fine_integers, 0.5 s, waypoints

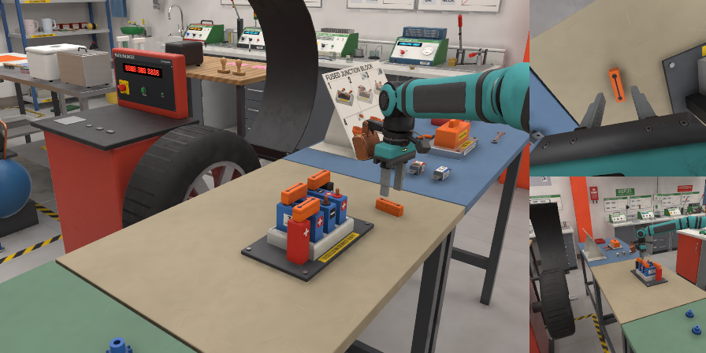R 638 -244 65, 0 0 -100, -9 100 0, 46. Camera -43 648 528, 75 -55 -37, -59 -81 0
63774,-24434,6513,1362,-31354,-67,4639

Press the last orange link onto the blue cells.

63761,-24410,1794,1360,-31350,-75,4639
